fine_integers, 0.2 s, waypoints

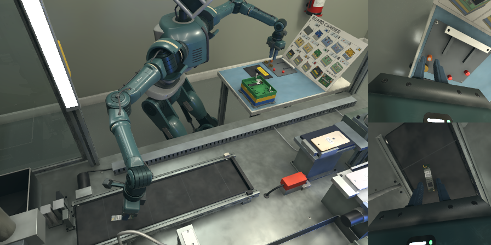R 175 -784 37, -30 -18 -94, -52 85 0, 32. L 417 513 17, 1 -1 -100, 82 -57 1, 21. Base. Camera 555 -1099 894, -31 65 -69, 90 43 -1
17462,-78398,3664,7538,-26936,1326,3195,41693,51335,1741,27761,14529,45,2117,0,0,0

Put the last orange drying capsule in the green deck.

17570,-78443,3492,7537,-26922,1306,3195,41686,51339,1730,27762,14530,41,2117,-19,1,-1
